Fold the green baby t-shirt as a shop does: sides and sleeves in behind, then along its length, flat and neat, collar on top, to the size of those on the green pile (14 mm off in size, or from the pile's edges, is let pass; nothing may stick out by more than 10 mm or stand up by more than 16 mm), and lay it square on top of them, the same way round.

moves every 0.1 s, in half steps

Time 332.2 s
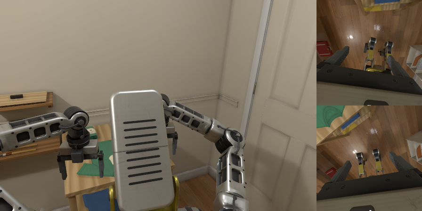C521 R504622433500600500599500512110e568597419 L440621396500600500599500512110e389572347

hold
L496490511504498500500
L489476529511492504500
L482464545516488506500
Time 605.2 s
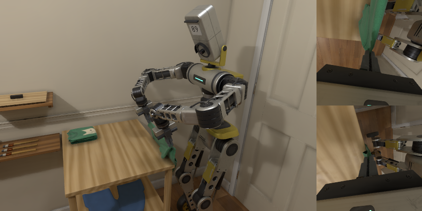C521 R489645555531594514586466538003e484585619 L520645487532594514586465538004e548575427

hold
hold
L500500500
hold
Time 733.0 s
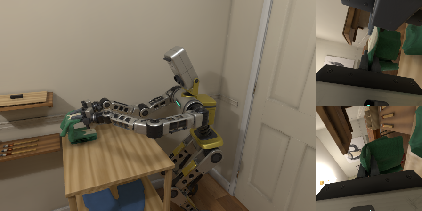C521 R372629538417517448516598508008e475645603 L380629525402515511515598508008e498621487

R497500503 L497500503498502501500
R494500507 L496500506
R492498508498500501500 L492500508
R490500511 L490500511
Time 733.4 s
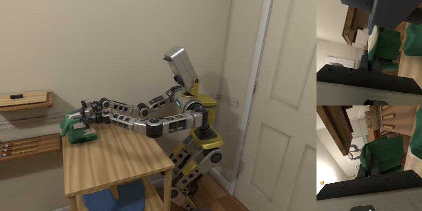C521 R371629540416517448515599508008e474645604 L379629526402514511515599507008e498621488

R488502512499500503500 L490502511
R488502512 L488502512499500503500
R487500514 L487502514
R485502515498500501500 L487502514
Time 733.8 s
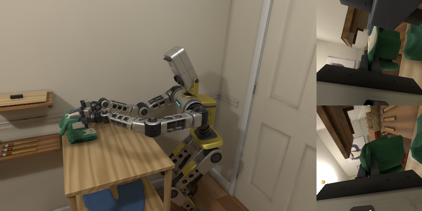C521 R368629542416516448514599507008e473644606 L376629529402513511514599507008e495622492

R485502515 L486502517499500503500
R485502515499500503500 L485502515
R485502515499500503500 L485502515498498501500
R485502515499500503500 L487500514499498503500
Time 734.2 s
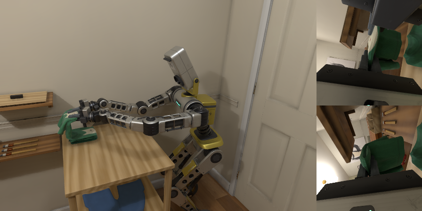C521 R365630546416514447513599506008e472642607 L373630532401512511513599506008e493622498

R487502514499500503500 L487502514499500503500
R488502514 L488504512
R490502511498500501500 L490502511498500501500
R491502508 L491502510
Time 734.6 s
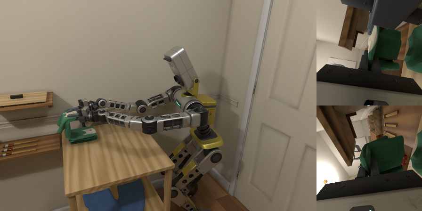C521 R362630549416513447512599506008e471641609 L370630535401511511512599506008e491623503

R492504508499500503500 L492504508499500503500
R494502507 L493504505
R495506504 L495504504
R495506504 L495506504
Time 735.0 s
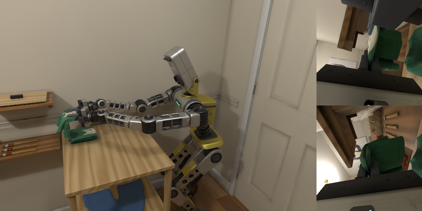C521 R361631550416512447511599505008e470640610 L368631536401510511511599505008e490624506

R497508503 L495508504
R497510503498500501500 L497508503
R497510503 L497508503499500503500
R497510503 L498510505
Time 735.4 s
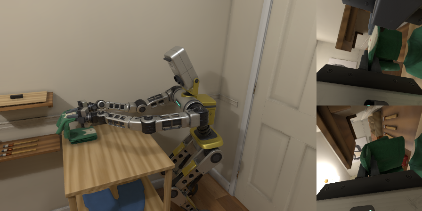C521 R360633551416511447510599505008e470640610 L368632537401510511510599505008e490626508

R497510503 L498512505
R497510503 L496510502
R497508503499500503500 L496508502
R499508503 L499508503
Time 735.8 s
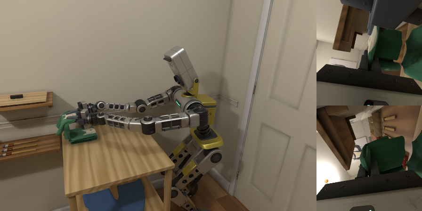C521 R359635552416511447509599505008e470640611 L367635538401509511510599505008e490628509

R498508501 L499508503
R498504501
L500502500
hold
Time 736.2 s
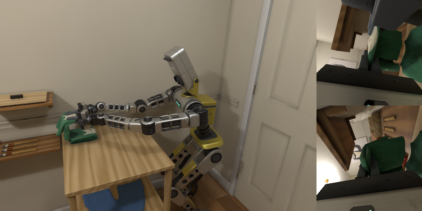C521 R359636552416510447509599505008e470641611 L367636538401509511510599505008e490629510

R500500500
hold
hold
hold
hold
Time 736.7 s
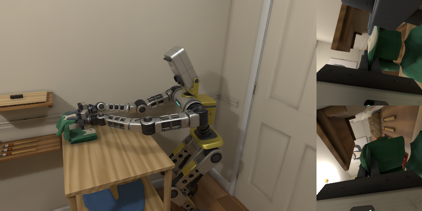C521 R359636552416510447509599505008e470641611 L367636538401509511510599505008e490629510

hold
R500502500 L500502500
R502504499 L500504500498498501500
R503508501499500498500 L501506502
R503508503 L503508503500500500500
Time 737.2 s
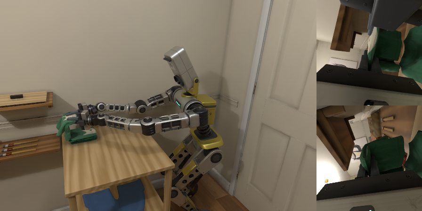C521 R359637552416511447510599504008e470642611 L367637539401509510509599504008e490629510

R503510503 L505510502
R503512503502500499500 L504512500
R505510502 L505510502
R505506502499500498500 L506508504501500497500
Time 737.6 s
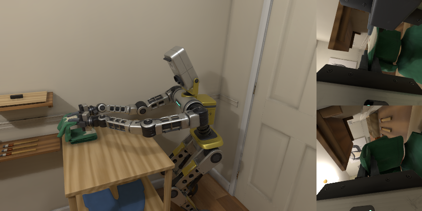C521 R360640553416512447511599505008e471644612 L368640539401509510510599505008e490631509

R506504504501500497500 L506506504
R509504505501500497500 L508504503501500497500
R511504506501500497500 L511504504503500497500
R513504505502500495500 L513502505502500495500
